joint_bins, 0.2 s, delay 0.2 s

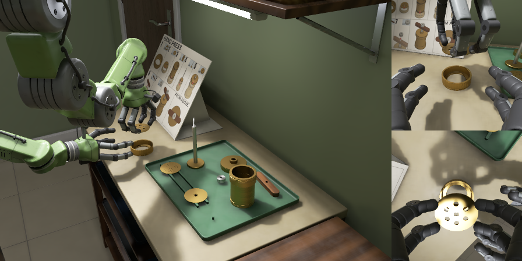R joints -30 10 28 64 134 129 -29, 486 39 84, 0 0 -100, -98 -21 0, 48, tips 19 -32 134, 18 32 131, -18 32 131, -18 -33 132. L joints -49 -30 2 94 66 45 12, 411 53 62, 96 -18 -20, -18 -98 0, 95, tips 18 55 146, 18 -56 147, -18 -55 147, -18 55 147. Torso joints 751. Base. Camera -255 -856 683, 66 58 -47, 65 -76 -3

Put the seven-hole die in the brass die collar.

128 131 119 125 136 114 137 67 128 128 128 128 128 128 128 128 128 128 128 128 128 128 128 128 128 128 128 192 128 128 128 128 128 128 128 128 128 128 128 128 128 128 128 128
